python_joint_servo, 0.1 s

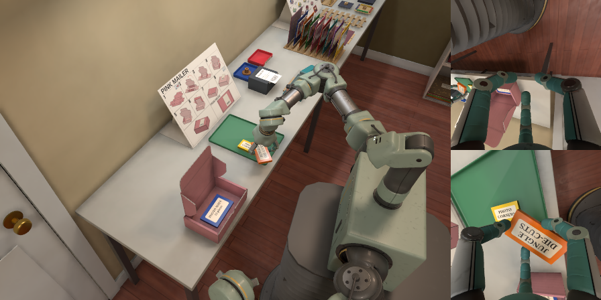R joints 99 58 -102 127 -141 114 87, 429 -326 97, 16 -25 -96, -53 79 -30, 60, tips 0 -37 147, 34 18 147, -34 18 147. L joints 67 77 -48 138 -104 104 129, 318 265 175, 6 -37 -93, -16 91 -38, 35, tips 0 26 147, 23 -13 147, -22 -13 146. Torso joints 264. Base. Camera 228 570 1105, 24 -62 -75, -93 -36 0
right.servo_j([1.721, 1.019, -1.783, 2.211, -2.465, 1.993, 1.516])
right.gripper.move(0.060)
right.move_thumb(0.000, -0.037, 0.147)
right.move_index(0.034, 0.018, 0.147)
right.move_middle(-0.034, 0.018, 0.147)
left.servo_j([1.178, 1.344, -0.837, 2.404, -1.811, 1.814, 2.249])
left.gripper.move(0.035)
left.move_thumb(0.000, 0.026, 0.147)
left.move_index(0.023, -0.013, 0.147)
left.move_middle(-0.022, -0.013, 0.146)
torso.move(0.264)
base.move(0.000, 0.000, 0.000)

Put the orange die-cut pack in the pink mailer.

right.servo_j([1.705, 0.920, -1.741, 2.205, -2.452, 2.101, 1.722])
right.gripper.move(0.045)
right.move_index(0.012, 0.014, 0.141)
right.move_middle(-0.013, 0.016, 0.142)
left.servo_j([1.177, 1.345, -0.837, 2.404, -1.811, 1.814, 2.249])
left.gripper.move(0.036)
left.move_middle(-0.023, -0.013, 0.147)
